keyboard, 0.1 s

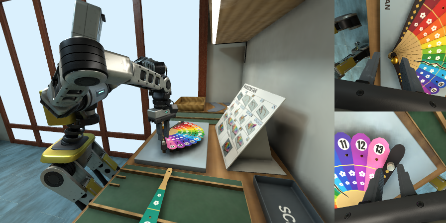R -26 268 580, 0 100 0, -71 0 -70, 25. L -42 211 801, 0 100 0, 90 0 -45, 37. Base. Camera 1186, -1 27 96, 100 4 0

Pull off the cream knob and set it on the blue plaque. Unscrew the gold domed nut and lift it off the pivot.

L> d1 f5 s8 e4 x4
